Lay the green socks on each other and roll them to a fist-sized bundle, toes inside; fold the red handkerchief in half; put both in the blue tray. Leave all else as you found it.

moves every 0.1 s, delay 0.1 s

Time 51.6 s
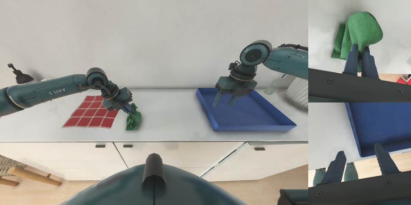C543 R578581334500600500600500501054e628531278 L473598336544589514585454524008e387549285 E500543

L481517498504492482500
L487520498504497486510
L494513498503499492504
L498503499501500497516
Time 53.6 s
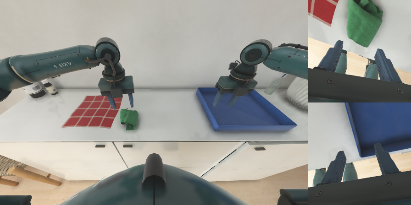C543 R578581334500600500600500501054e628531278 L471580329499600500598501518060e403533300 E500543

hold
B500503500
B500509500
B499516500
B499522500
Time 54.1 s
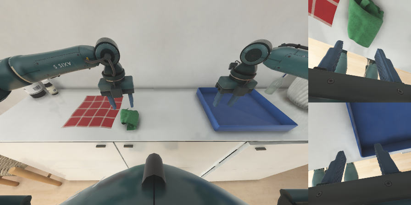C543 R578581334500600500600500501054e627531278 L471580329500600500598500518060e402534299 E500543

B499527500
L500500500 B499530500
B499533500
B499534500
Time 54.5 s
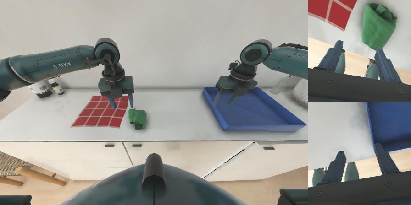C543 R578581334500600500600500501054e626531278 L471580329500600500598500518060e401534299 E500543

B499535500
B498534500
B498532500
B499529500
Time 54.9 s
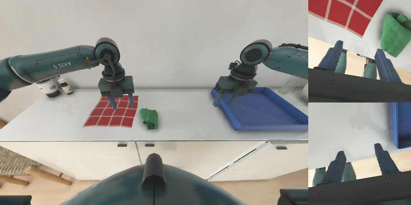C543 R578581334500600500600500501054e627531278 L471580329500600500598500518060e401534299 E500543

B500524500
B500518500
B499513500
B499507500
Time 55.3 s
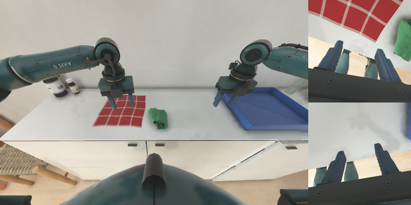C543 R578581334500600500600500501054e629531278 L471580329500600500598500518060e403534300 E500543

hold
hold
hold
hold
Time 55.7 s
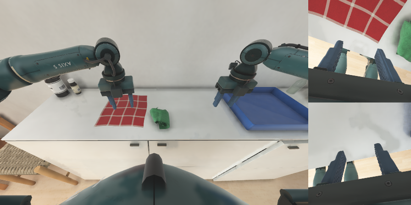C543 R578581334500600500600500501054e628531278 L471580329500600500598500518060e403534300 E500543

R498500500500501500500 L499500501500499500500
R487502503500506500500 L495502504500495500500
R474503507499512501500 L490504508499489499497
R461504511498519501500 L484506512499483498500
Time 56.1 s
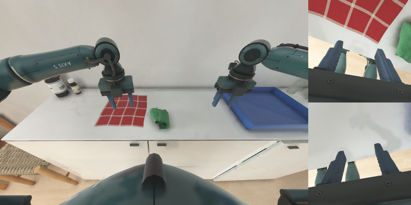C543 R574582335500600500600500495054e625531282 L470580330500600500597500524060e402534299 E500543

R452506513499524502497 L480507515499480498500
R448506513499525502500e470496533 L479507516498478498500
R447506513499526502500e466493532 L479506515498478498496
R447506514499526502500 L480507515499478498500
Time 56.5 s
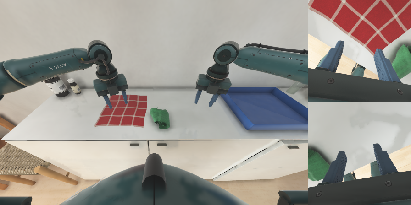C543 R553584340497600498592502461051e612529296 L461583336503600498585498552053e397536295 E500543

R447506514499526502500 L480507516499478498500
R448506513499526502500 L479507516499477498500
R449506513499526503497 L479507516499478499496
R448506513499526503500e458500520 L479507516498478499500
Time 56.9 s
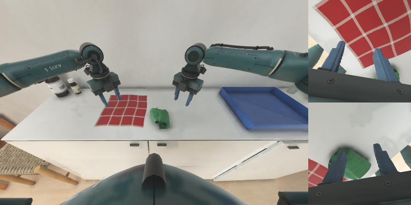C543 R530587345494600497570502429050e595529307 L452586343507600498563497578049e394538293 E500543

R448506514499525502500 L480507516498478498500
R447505514499525502500 L480507516499478498500
R448506514499526502497 L479507516499478498496
R448506514499526502500 L479507515499478498500
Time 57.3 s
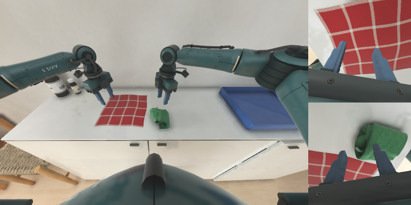C543 R507589351490599497538501408045e575530314 L443589350510599498534499594045e393540291 E500543

R450506513499525502500e451502505 L480507515499478498500
R457505511500521502500e457502502 L483505513499481499500
R468503509500516501500 L487504510499486499500
R483502505500509501500 L494502506500493500500
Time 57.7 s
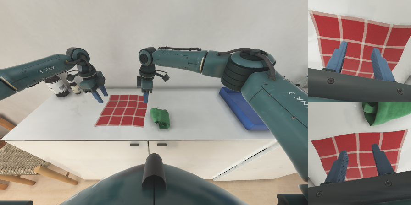C543 R487592355488599499505500400045e556532315 L435592356513599499504500600045e392541291 E500543

hold
R500500501
L500500500500500500500
hold
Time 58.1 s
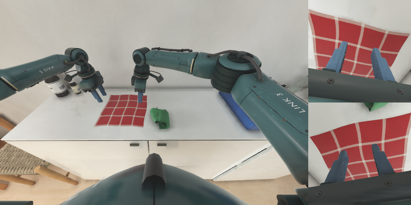C543 R484592356487599500500500400045e554532315 L434592357513599500501500600045e392541291 E500543

R500502500 L500502500
R501512499 L500512499
R500524499 L500525499e498507497
R499533499 L499535499e499511498
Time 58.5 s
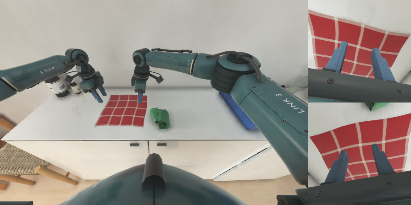C543 R484596356487599500500500400045e554535315 L434596357513599500500500600045e392543290 E500543

R499536500 L499537499e500513499
R500531500 L500532499e501511500
R500522500 L500522500
R500511500 L501511500
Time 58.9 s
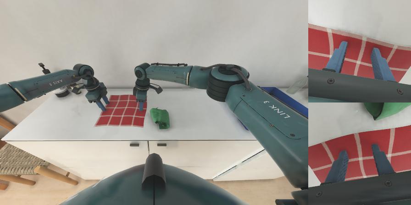C543 R484610356487599500500500400045e553542315 L434610356513599500500500600045e392548290 E500543

hold
R500503500 L500504500500500500497
hold
L500504500
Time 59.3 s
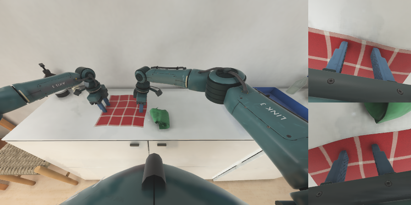C543 R484611356487599500500500400044e553543315 L434611356512599500501500600042e392548291 E500543

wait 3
R500503500500500500490 L500504500500500499490
R500504500500500500490 L500504500500500499490
R501503501500501500490 L500504500500500500490
R501503502500501500490 L499504501500500500490
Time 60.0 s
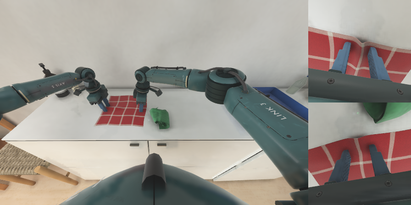C543 R484611356487599500500500400035e553543316 L434611356513599500501500600032e392548291 E500543

R501503501500500500490 L499504501500500500490
R500503501500500500490 L500504500500500500490
R500503501500500500490 L500504500500500500491
R500503501500500500492 L499504500500500500494
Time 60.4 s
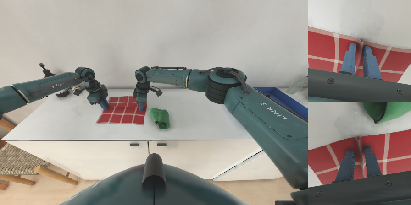C543 R484611356487599500499500400014e553543316 L434611356513599500501500600010e392548291 E500543

R500503500500500500493 L499504500500500500495
hold
R501503501500500499495
hold
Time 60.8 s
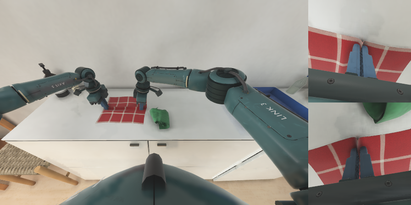C543 R484611356487599500499500400002e553543316 L434611357513599500501500600002e392548291 E500543

hold
R501503501500500500500
hold
hold
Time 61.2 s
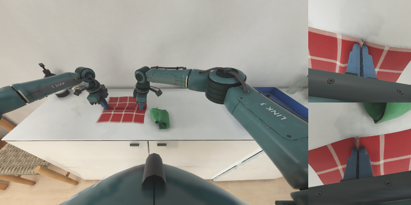C543 R484611356487599500499500400002e553543316 L434611357513599500501499600002e392548291 E500543

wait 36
R500491502 L499491501
R499477504 L499477502
R499461504 L499461503
R499453502e498475499 L499453502
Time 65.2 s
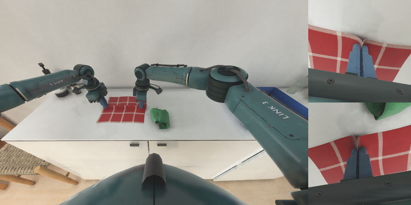C543 R484604357487599500499500400002e553538315 L434605357513599500501500600002e392545290 E500543

R500451502e498473498 L499451502
R500452502e498474496 L500452502
R501451501 L501451502
R503452501 L503452501
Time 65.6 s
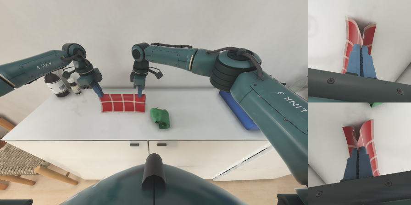C543 R484583358487599500499500400002e553527314 L433583358513599500501500600002e393536292 E500543

R513455502504499501500 L512455501504499500500
R525458502507499501500 L524458501507499499500
R537465502508499501500 L537465500508499499500
R543473502507499501500e545482492 L543472500507499499500e513484510
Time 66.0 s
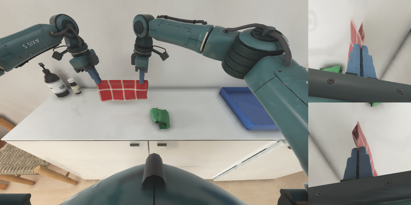C543 R491564359486599507501507400002e564518312 L441564358514599507500493600002e396529294 E500543

R539481502505499501500 L539481501506499499500
R530487501503500500500 L529487500504500499500
R516494501502500499500 L516494500502500500500
R505498501
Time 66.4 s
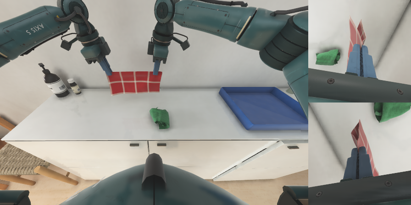C543 R506556359485598514501514401002e576514310 L456556359515598515499485599002e401525297 E500543

hold
L499500500
hold
hold
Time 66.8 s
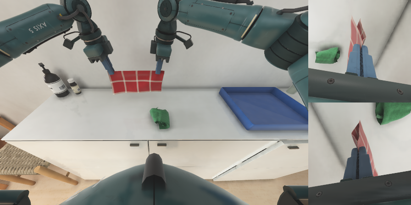C543 R507556360485598514501515401002e576514310 L456556359514598515499485599002e402525297 E500543

hold
hold
hold
hold
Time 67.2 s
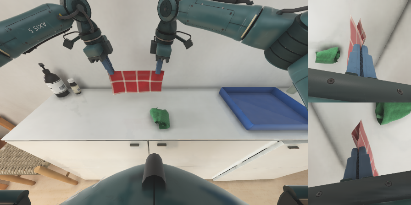C543 R507556360485598514501515401002e576514310 L456556359514598515499485599002e402525297 E500543

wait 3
B500498500
B500496500
B500493500
B500490500
B500487500
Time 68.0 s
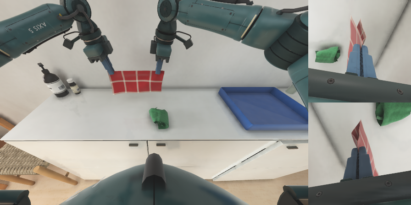C543 R507556360485598514501515401002e577514310 L456556359514598515499485599002e402525297 E500543

B500485500
B500482500
B500479500
B500477500
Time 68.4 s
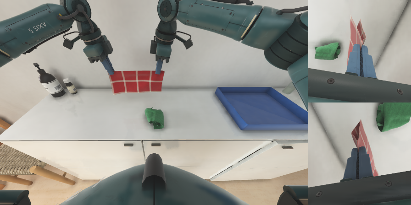C543 R507556360485598514501515401002e577514310 L456556359514598515499485599002e402525297 E500543

B500475500
B500472500
B500470500
B500469500
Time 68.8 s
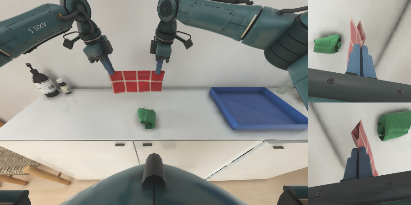C543 R507556360485598514501515401002e578514310 L456556359514598515499485599002e403525297 E500543

B500467500
B500465500
B500464500
B500463500
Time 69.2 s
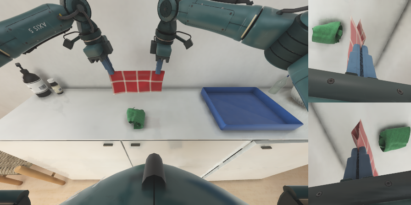C543 R507556360485598514501515401002e578514310 L456556359514598515499485599002e404525297 E500543

B500462500
B500461500
B499460500
B499460500
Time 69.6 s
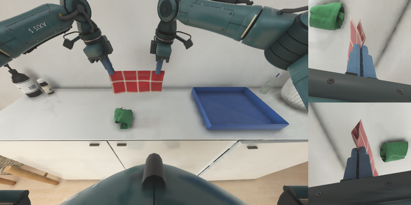C543 R507556360485598514501515401002e579514309 L456556359514598515499485599002e404525297 E500543

B500460500
B500460500
B500460500
B500462500
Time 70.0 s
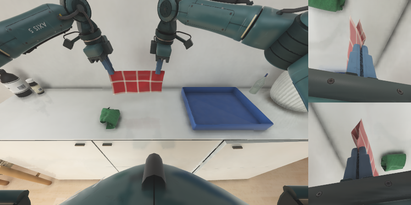C543 R507556360485598514501515401002e577514309 L456556359514598515499485599002e402525297 E500543

B500463500
B500464500
B500465500
B500466500
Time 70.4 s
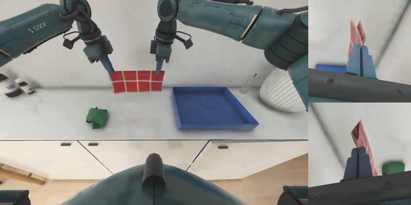C543 R506556360485598514501515401002e578514310 L456556359514598515499485599002e403525297 E500543

B500467500
B500469500
B500472500
B500474500
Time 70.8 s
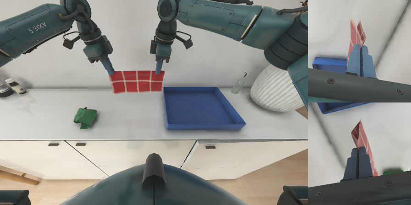C543 R506556360485598514501515401002e578514310 L456556359514598515499485599002e403525297 E500543

B500476500
B500478500
B500481500
B500484500
